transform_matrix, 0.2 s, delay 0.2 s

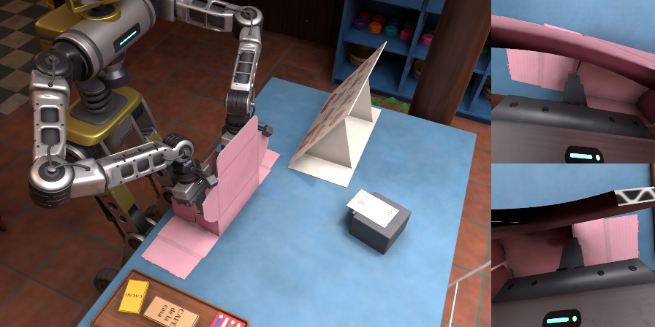R 435 -219 82, 32 -2 -95, -7 -100 0, 0. L 426 5 70, 1 0 -100, -11 -99 0, 0. Base. Camera 825 -892 1023, -28 66 -70, 92 40 1
right matrix: 0.945 -0.075 0.320 0.435 -0.071 -0.997 -0.024 -0.219 0.320 0.000 -0.947 0.082; gripper: 0.000
left matrix: 0.994 -0.106 0.005 0.426 -0.106 -0.994 -0.003 0.005 0.005 0.002 -1.000 0.070; gripper: 0.000
base: 0.000 0.000 0.000

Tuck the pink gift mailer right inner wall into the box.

right matrix: 0.976 -0.088 0.198 0.416 -0.089 -0.996 -0.003 -0.270 0.197 -0.015 -0.980 0.102
left matrix: 0.994 -0.106 -0.005 0.427 -0.106 -0.994 -0.002 0.005 -0.005 0.002 -1.000 0.057
